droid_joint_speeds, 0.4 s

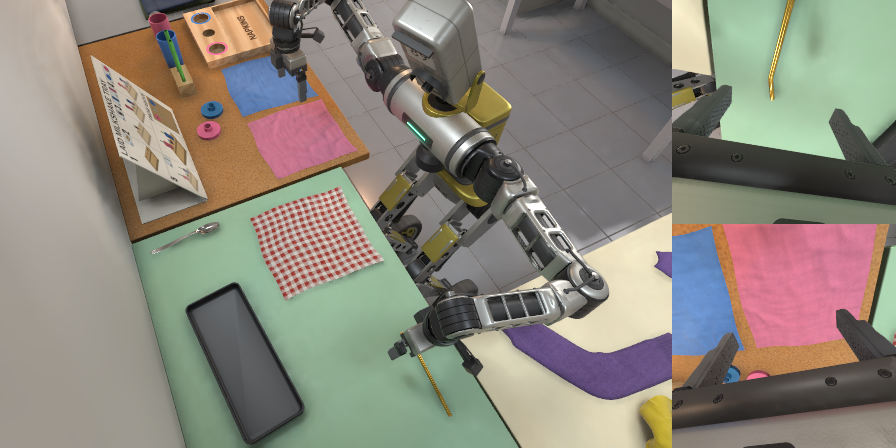R joints 12 110 18 123 -56 102 -142, 276 -342 167, 0 0 -100, 0 100 0, 110. L joints 98 80 -79 96 -76 101 -76, 401 407 92, 6 -21 -98, 99 -9 8, 110. Torso joints 238. Base. Camera 709 603 1022, -28 -48 -83, -85 53 -1

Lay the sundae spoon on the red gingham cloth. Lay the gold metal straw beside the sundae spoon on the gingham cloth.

[0.00, 0.00, 0.00, 0.00, 0.00, 0.00, 0.00, 0.00, 0.04, -0.06, 0.00, -0.04, -0.35, 0.27, -0.18, 0.00, 0.000, 0.000, 0.000, 0.000]
